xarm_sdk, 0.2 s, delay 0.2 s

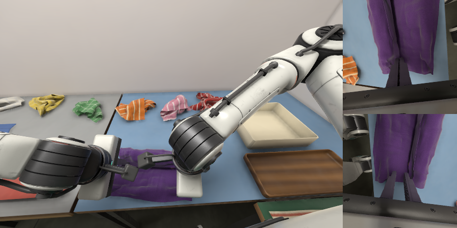R 300 -101 23, 21 -7 -98, 93 -29 22, 22. L 377 79 21, 40 -12 -91, -87 27 -41, 2. Base. Head -15 42. Camera 151 -22 427, 72 -19 -67, -26 -97 0
right.set_servo_cartesian([299.6, -100.9, 22.8, 167.3, 0.1, 72.7])
right.set_gripper_position(145)
left.set_servo_cartesian([377.5, 78.6, 21.5, -155.5, 0.2, -107.4])
left.set_gripper_position(10)
base.move(0.0, 0.0, 0.0)
head.move(-15.1, 42.0)

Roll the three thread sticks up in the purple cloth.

right.set_servo_cartesian([288.9, -98.5, 39.6, 174.7, -0.1, 72.7])
left.set_servo_cartesian([377.5, 78.6, 21.5, -155.5, 0.2, -107.3])
left.set_gripper_position(22)
